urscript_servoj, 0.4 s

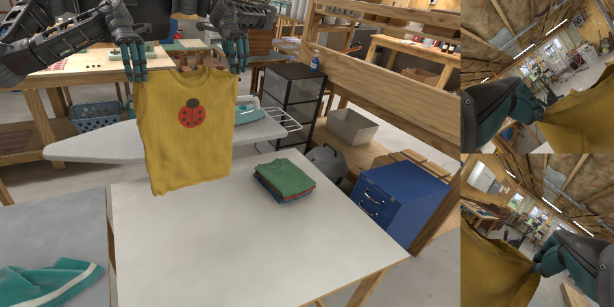R joints 56 32 -61 126 5 -94 66, 543 -60 504, 50 -1 -87, 87 1 50, 0, tips 15 41 125, 21 51 126, 5 47 126, -12 47 122. L joints 67 67 -68 129 25 -57 66, 569 198 509, 50 -9 -86, -85 15 -50, 0, tips 15 -39 125, 22 -50 126, 3 -47 126, -13 -47 122. Torso joints 567. Base. Camera 1238 -170 740, -72 40 -57, 45 89 5
servoj([0.9789, 0.5530, -1.0695, 2.2075, 0.0817, -1.6323, 1.1435]) # right
rq_move(255) # right
set_thumb([0.015, 0.041, 0.125]) # right
set_index([0.021, 0.051, 0.126]) # right
set_middle([0.005, 0.047, 0.126]) # right
set_ring([-0.012, 0.047, 0.122]) # right
servoj([1.1654, 1.1626, -1.1854, 2.2555, 0.4422, -1.0009, 1.1555]) # left
rq_move(255) # left
set_thumb([0.015, -0.039, 0.125]) # left
set_index([0.022, -0.050, 0.126]) # left
set_middle([0.003, -0.047, 0.126]) # left
set_ring([-0.013, -0.047, 0.122]) # left
set_torso([0.567])
set_base([0.000, 0.000, 0.0000])

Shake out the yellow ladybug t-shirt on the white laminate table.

servoj([0.9739, 0.5560, -1.0760, 2.2072, 0.0743, -1.6274, 1.1491]) # right
set_thumb([0.021, 0.081, 0.101]) # right
set_index([0.018, 0.024, 0.111]) # right
set_middle([0.005, 0.034, 0.118]) # right
servoj([1.1605, 1.1630, -1.1915, 2.2552, 0.4310, -0.9965, 1.1630]) # left
set_thumb([0.021, -0.080, 0.101]) # left
set_index([0.018, -0.025, 0.112]) # left
set_middle([0.005, -0.034, 0.118]) # left
set_ring([-0.013, -0.048, 0.122]) # left
set_torso([0.612])
set_base([0.000, 0.000, -0.0005])
